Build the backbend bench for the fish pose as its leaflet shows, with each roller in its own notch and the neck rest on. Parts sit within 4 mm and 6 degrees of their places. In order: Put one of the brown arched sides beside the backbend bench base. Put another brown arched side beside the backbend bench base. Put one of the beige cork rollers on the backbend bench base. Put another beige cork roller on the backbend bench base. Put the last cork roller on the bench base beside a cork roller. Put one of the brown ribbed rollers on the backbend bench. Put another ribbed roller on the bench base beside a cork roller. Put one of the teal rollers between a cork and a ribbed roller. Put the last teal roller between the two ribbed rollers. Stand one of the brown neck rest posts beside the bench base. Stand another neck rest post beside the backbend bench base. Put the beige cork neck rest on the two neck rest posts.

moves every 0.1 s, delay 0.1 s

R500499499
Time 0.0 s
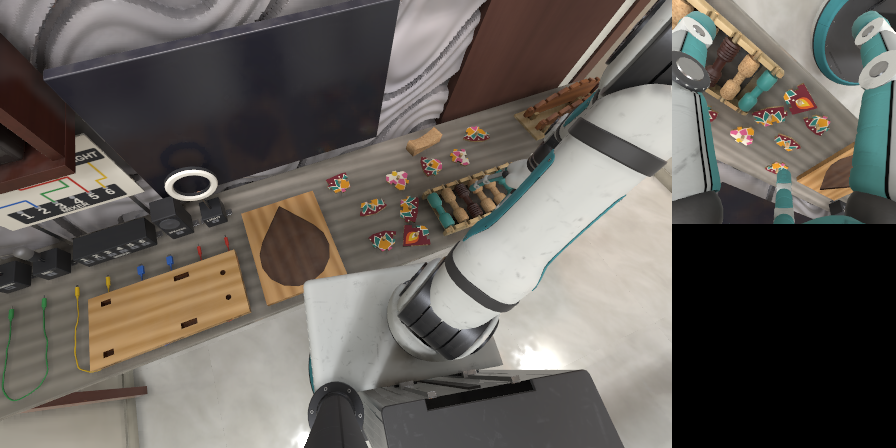C564 R614679353500600500401500485158t500410647i585472647m553573647r447573647l415472647e569539304

Ri502499499l498499499
Ri510497495l490497495
Ri519494490l481494490
Ri518494489l482494489
Ri517495487l483495487
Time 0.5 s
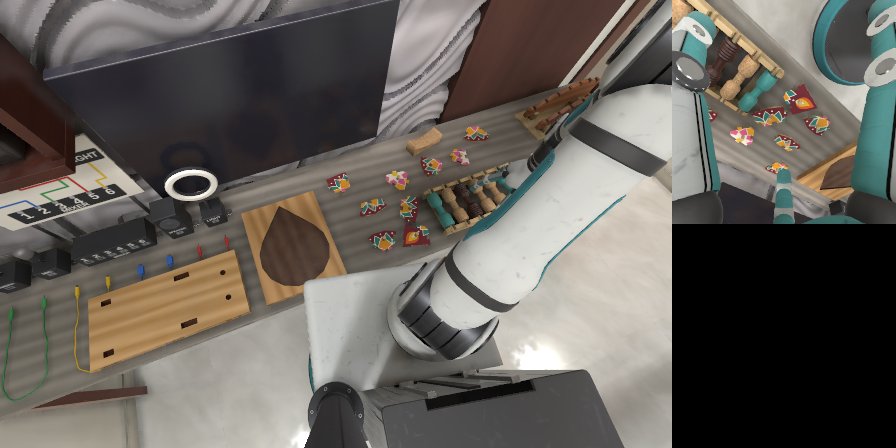C564 R614679353500600500401500485158t500410647i600467640m553573647r447573647l400467640e569539304

hold
Ri509497492l491497492
hold
Ri504499496l496499496
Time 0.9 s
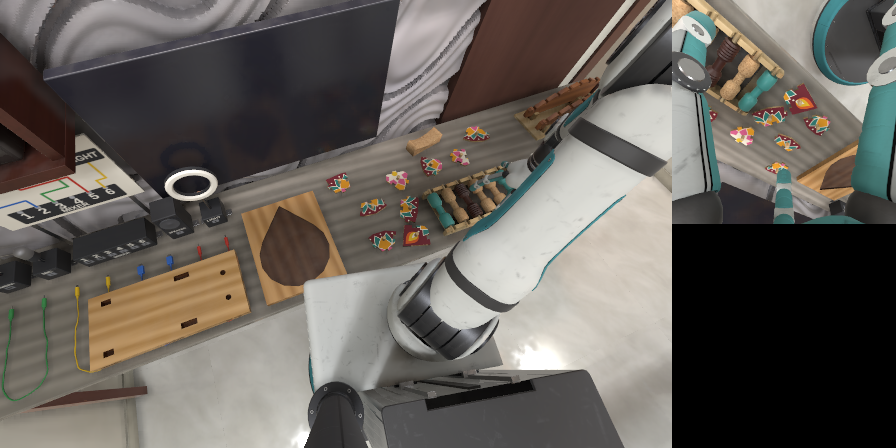C564 R614679353500600500401500485158t500410647i610464632m553573647r447573647l390464632e569539304

Ri502499498l498499498 B501498500
B502494500
R500500500 B504487500
B506480500
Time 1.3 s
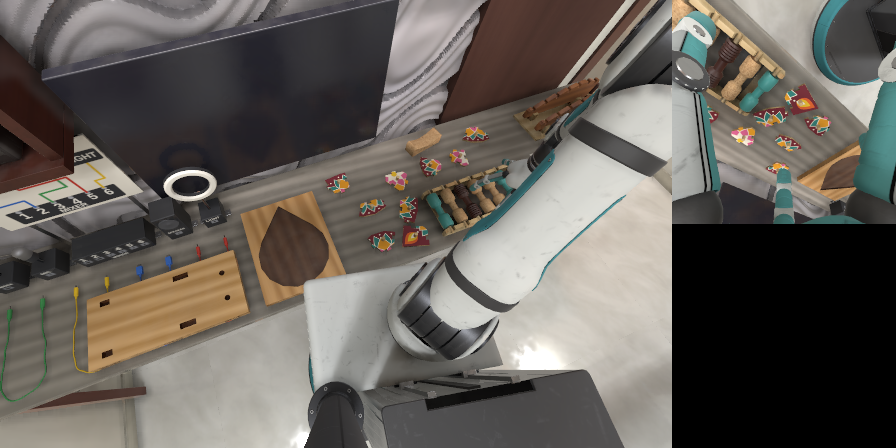C564 R614679354500600500401500485158t500410647i613463629m553573647r447573647l387463629e570539305

B508474500
B510468500
B511462500
B513457500
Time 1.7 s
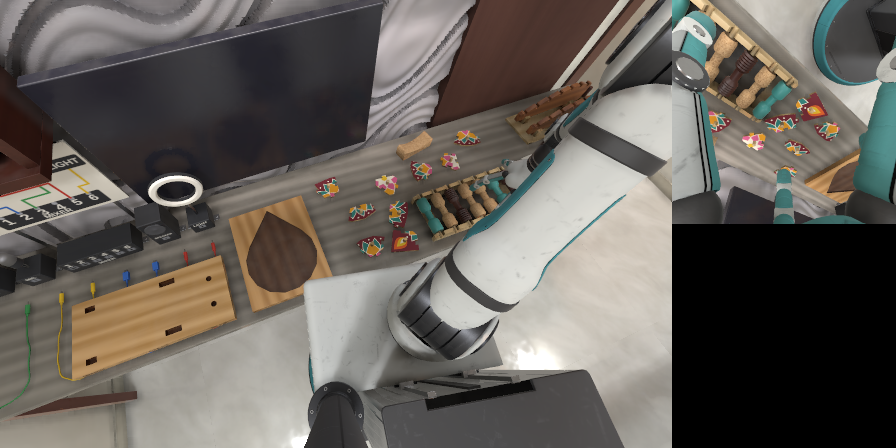C564 R614679354500600500401500485158t500410647i613463629m553573647r447573647l387463629e568539304

B515453500
B516448500
B517444500
B518440500
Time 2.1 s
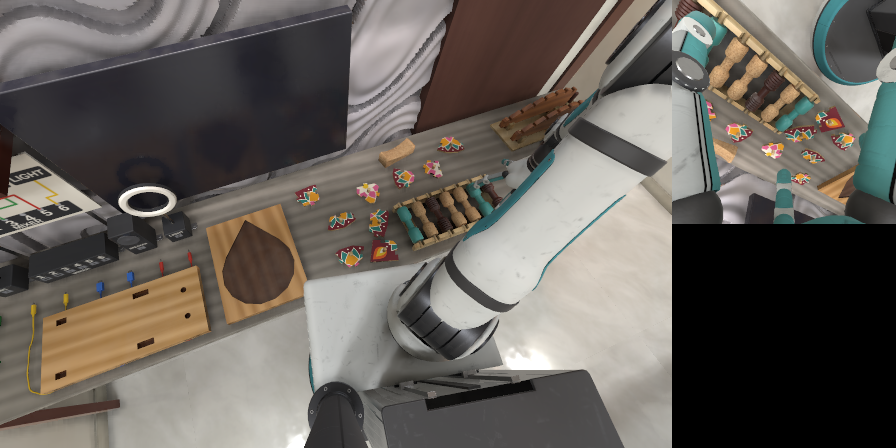C564 R614679353500600500401500485158t500410647i613463629m553573647r447573647l387463629e567539303

B519437500
B520435500
B521433499
B521432499
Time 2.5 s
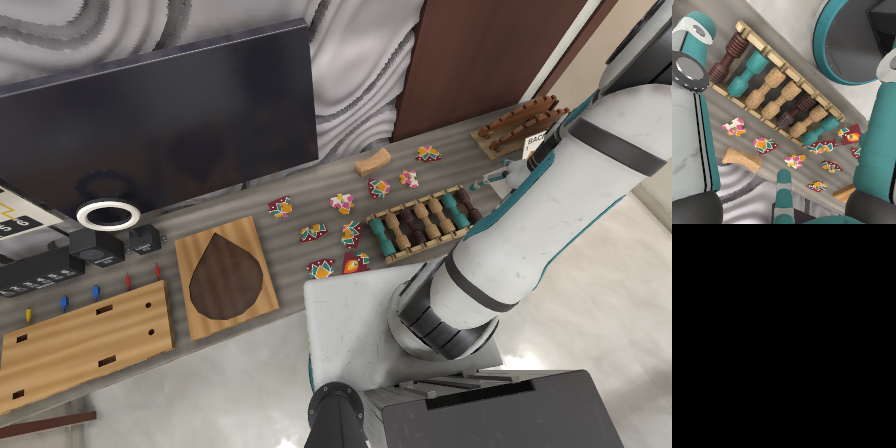C564 R614679353500600500401500485158t500410647i613463629m553573647r447573647l387463629e566539303

B521432500
B521432500
B521432500
B521434500
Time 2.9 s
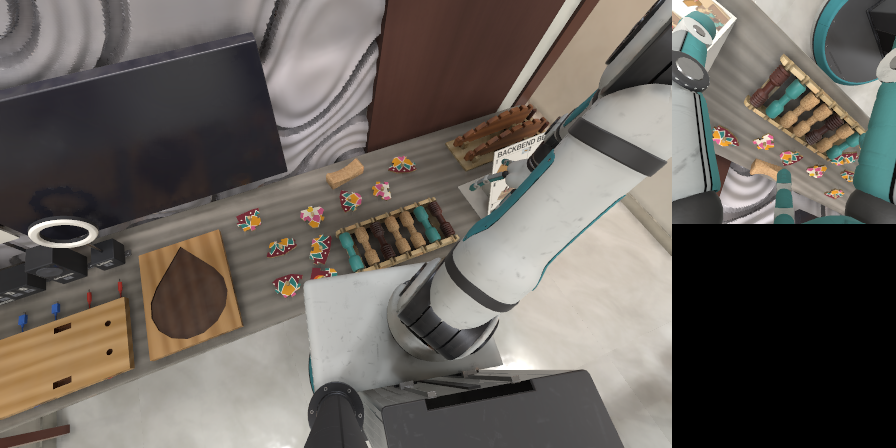C564 R614679353500600500401500485158t500410647i613463629m553573647r447573647l387463629e565539303

B520436500
B519438500
B518441500
B517445500
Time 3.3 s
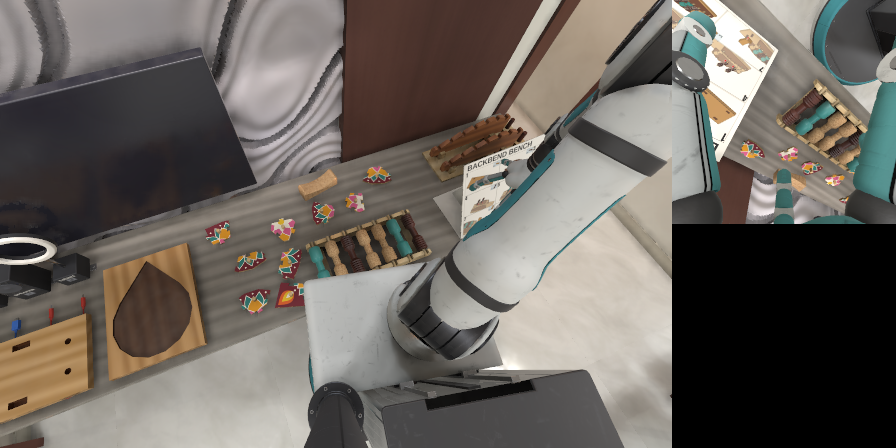C564 R613679353500600500401500485158t500410647i613463629m553573647r447573647l387463629e569539304

B515449500
B514454500
B513459500
B511465500
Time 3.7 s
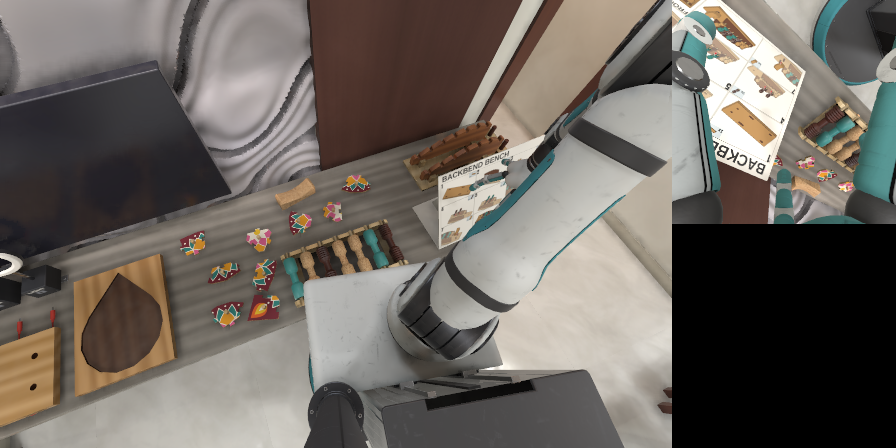C564 R613679353500600500401500485158t500410647i613463629m553573647r447573647l387463629e566539303

B509470500
B507476500
B505483500
B503489500
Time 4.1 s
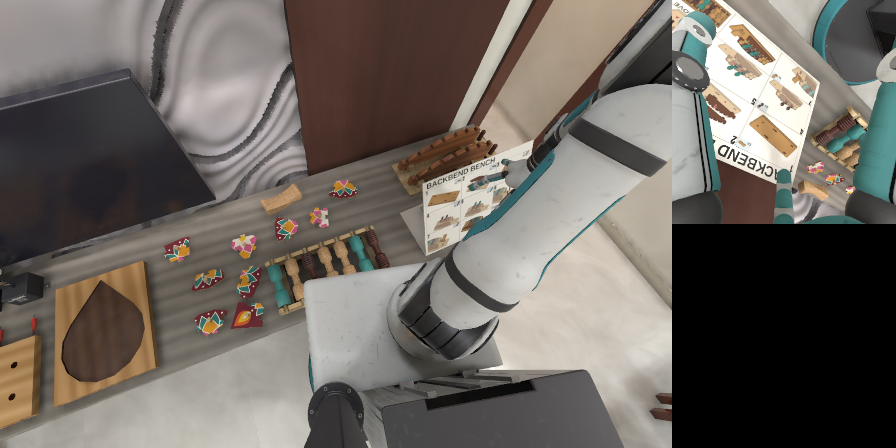C564 R613679353500600500401500485158t500410647i613463629m553573647r447573647l387463629e567539303

hold
hold
hold
hold
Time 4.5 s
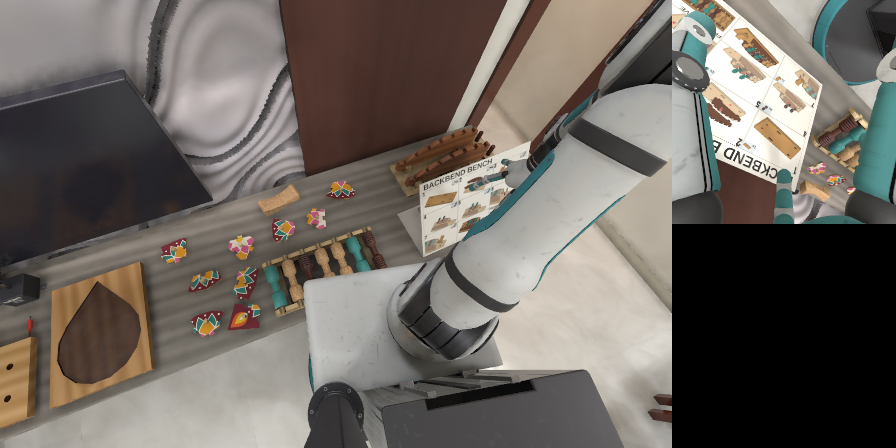C564 R613679353500600500401500485158t500410647i613463629m553573647r447573647l387463629e569539304

hold
hold
hold
hold
R499498507500501500500t500503500m498498500r502498500
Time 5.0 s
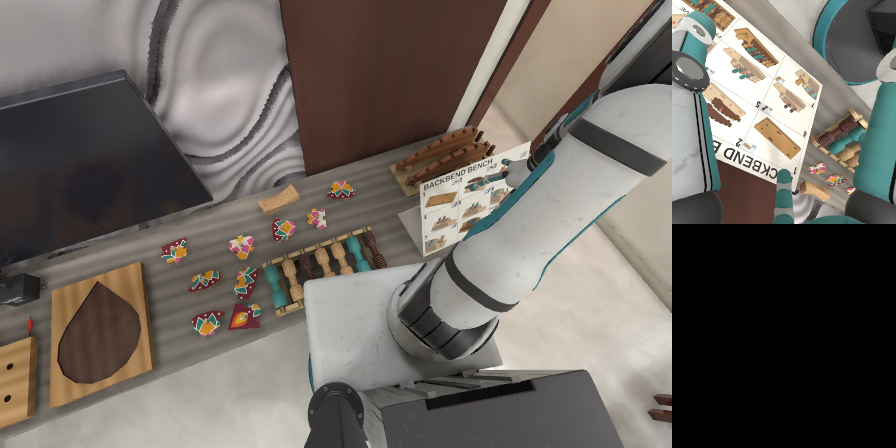C564 R614679353500600500401500485158t500410647i613463629m553573647r447573647l387463629e569539304

R499496516500503500500t500507500m496495500r504495500
R498494526500507500500t500509500m495493500r505493500
R498493532500512500500t500510500m494492500r506492500
R498494533500516500500t500509500m494491500r506491500
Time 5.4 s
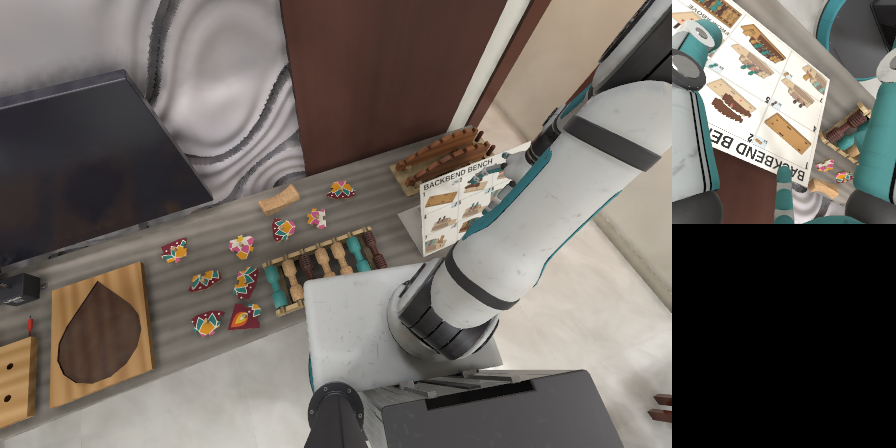C564 R613678360500600500400500490150t500417647i613463629m549567647r451567647l387463629e569541307

R499494531501517500500t500507500m494491500r506491500
R498493530501518500500t500505500m494491500r506491500
R498493530500518500500t500505500m494491500r506491500
R498494530500518500500t500506500m494491500r506491500
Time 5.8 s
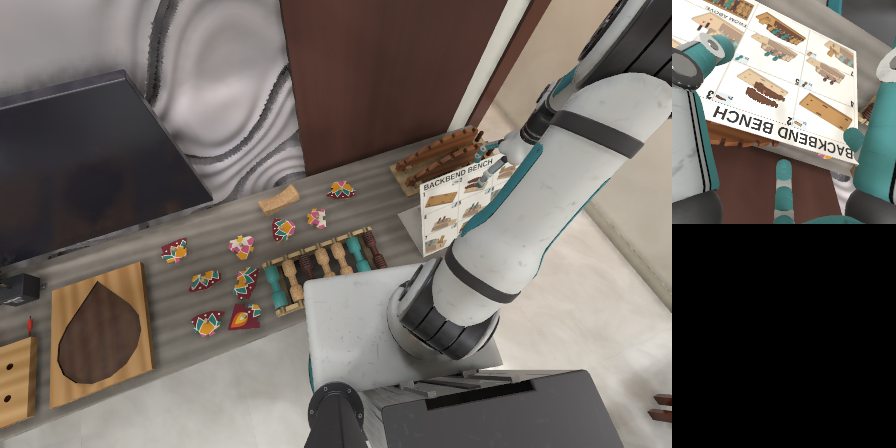C564 R613675376500600500402500520123t500428647i613463629m540555647r460555647l387463629e569545315

R498494530501518500500t500507500m493491500r507491500
R499493529501517500500t500508500m493491500r507491500
R499493529500517500500t500508500m493491500r507491500
R498493530500518500500t500509500m493491500r507491500
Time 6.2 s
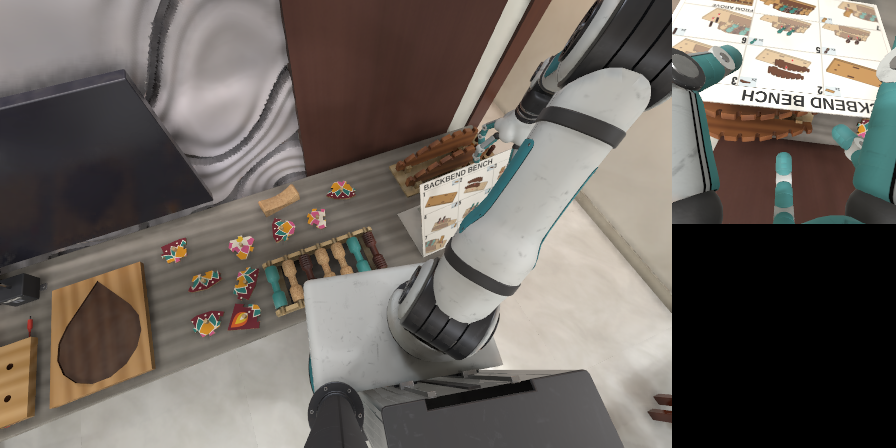C564 R612673388500600500409500542102t500436647i613463629m533546647r467546647l387463629e569548320

R498493530501518500500t500508500m493491500r507491500
R498493529501518500500t500508500m493491500r507491500
R499493529500518500500t500509500m493490500r507490500
R498494530500517500500t500510500m494491500r504493500
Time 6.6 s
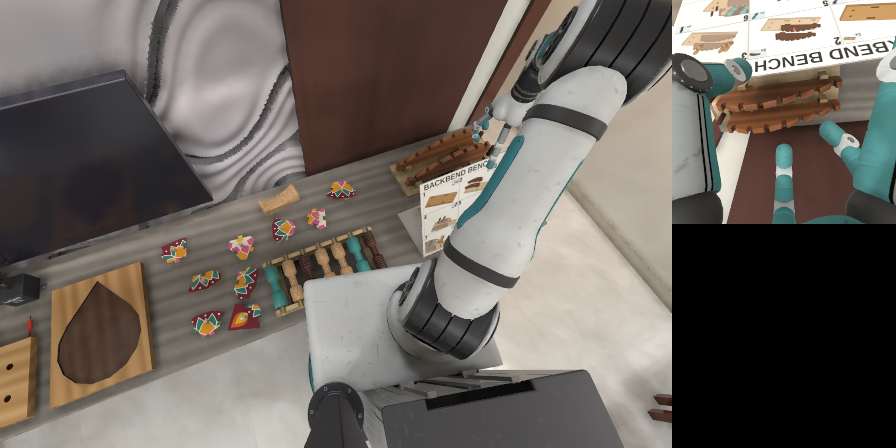C564 R612670402500600500425500566077t500446647i613463629m525535647r475535647l387463629e569554326

R498494530501517500500t500511499m497495499r503495499
R498493529501518500500t500511499m498497499r503496499
R498493529500517500500t500511500
R498494530500514500500t500502499i499500501m498497499r502497499l501500501
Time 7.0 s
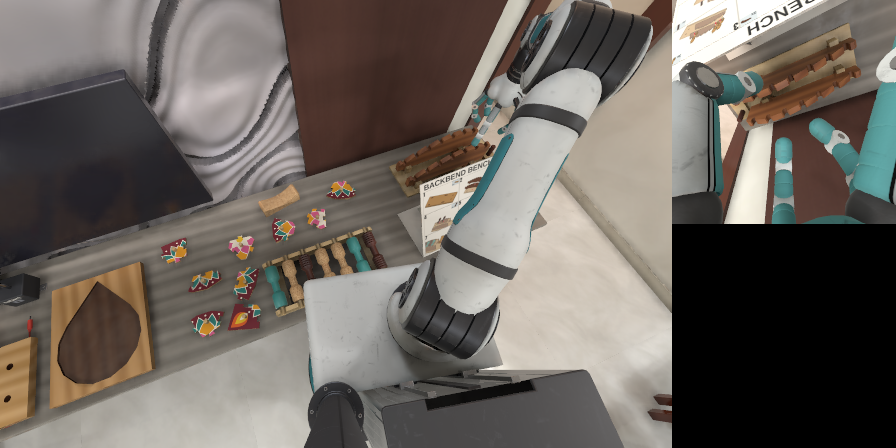C564 R611668416500600500445500584056t500460646i613463629m520527646r480527646l387463629e570562333

R499494529501511500500t500511496i497501503m492489496r508489496l503501503
R499495523501506499500t500502500i500501500m500500501r500500501l500501500
R499496514500502499500t500501501i501500499l499500499
R499497506500501500500t500500501i501500499m501501501r499501501l499500499
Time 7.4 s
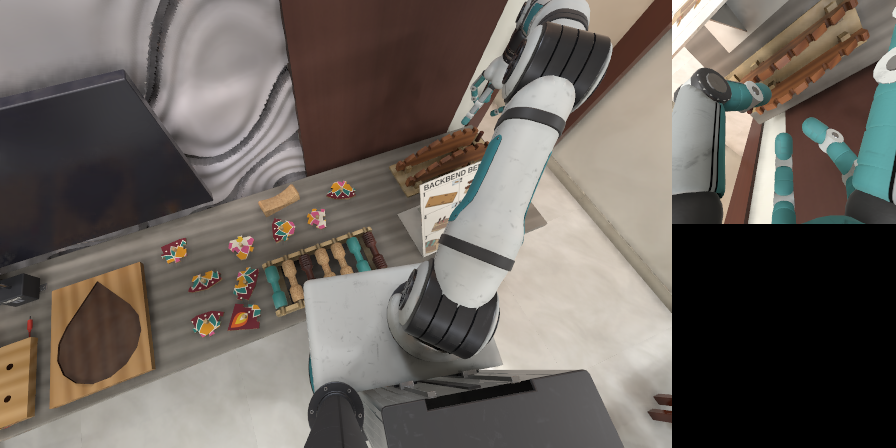C564 R611666428500600499460501592039t500469644i611464631m515521645r485521645l389464631e570571340

Rt500501501i503499497m501502500r499502500l497499497
hold
hold
Ri502499498l498499498
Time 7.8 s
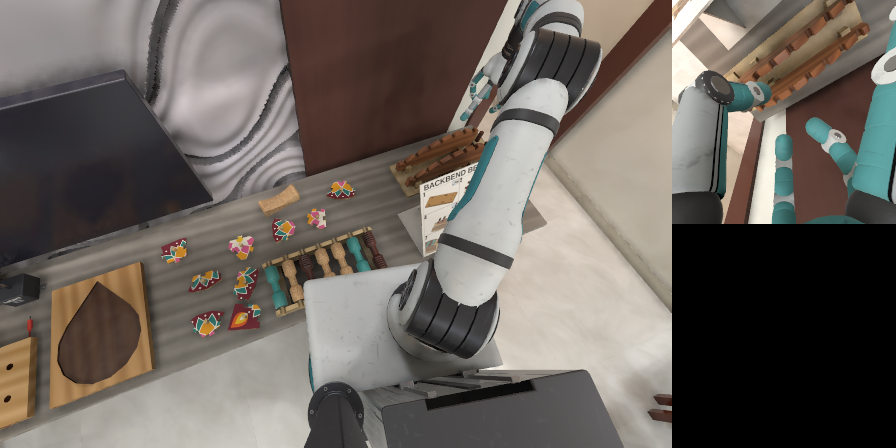C564 R611665430500600499461501592045t500469646i612464631m518525646r482524646l388464630e570573341

hold
R499498498
hold
R499498498
hold
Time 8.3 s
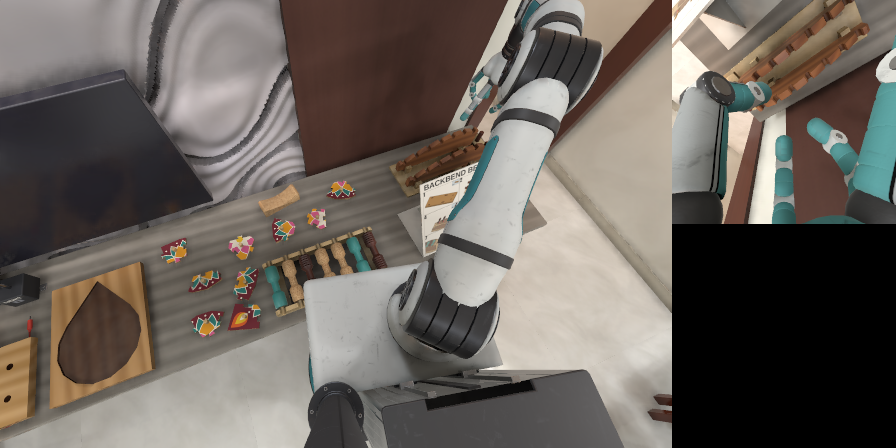C564 R611665430500600499461501592047t500469647i613463629m518526646r482525646l387463629e570573341

hold
Ri499500500l501500500
R499502499
R499507499i500500499l500500499e500509500
R500513499i502499498l498499498e500516500
